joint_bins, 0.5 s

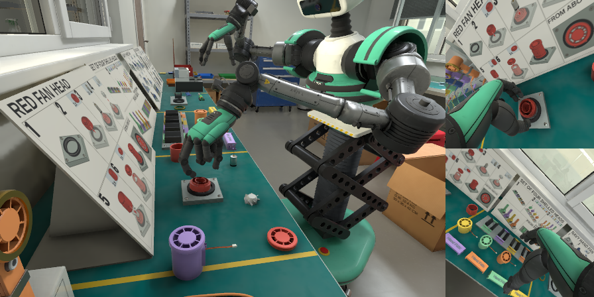R joints 101 56 -53 127 -108 103 -119, 481 -169 256, 0 0 -100, 100 0 0, 96, tips 15 -12 123, 21 106 124, 4 106 125, -13 107 122, -28 104 102. L joints 75 50 -53 97 42 -81 50, 648 272 67, -1 3 -100, -97 -24 0, 49, tips 15 -15 124, 24 -79 125, 6 -78 125, -10 -41 61, -21 -40 55. Torso joints 134. Camera 772 768 340, -29 -87 -40, -95 31 3

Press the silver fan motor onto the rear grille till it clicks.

128 128 128 128 128 128 128 255 128 128 128 128 128 128 128 128 128 128 128 128 128 128 128 121 143 133 194 143 111 142 100 128 125 128 128 130 128 128 130 128 128 128 129 128 128 130 128
